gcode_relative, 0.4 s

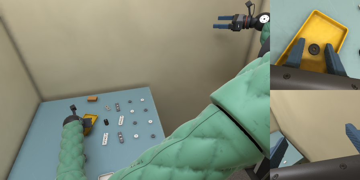R 827 -43 416, 65 76 -7, 76 -65 4, 110. L 669 765 21, 72 -7 -69, -10 -100 0, 38. Camera -134 554 778, 80 -9 -59, -18 -98 -9

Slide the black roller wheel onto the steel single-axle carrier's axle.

T2 G91 G1 X0.0 Y-0.8 Z-2.5 A0.2 B0.1 C0.0 S34.9
